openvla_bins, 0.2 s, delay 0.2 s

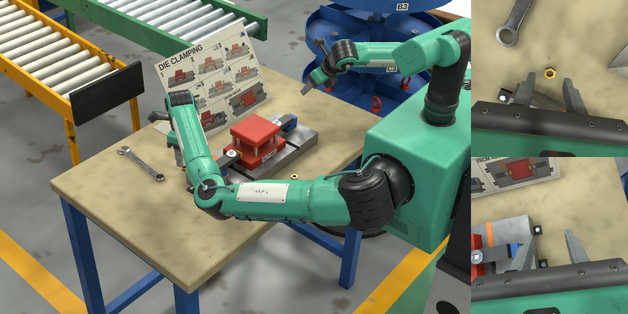R 247 -231 2064, -42 40 82, 70 -43 57, 47. L -163 4 1944, 0 79 62, 40 -57 72, 43. Base. Camera 1245, -1 -79 -62

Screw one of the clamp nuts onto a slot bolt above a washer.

128 128 128 128 128 128 110 128 136 135 129 128 128 99 128 128 128
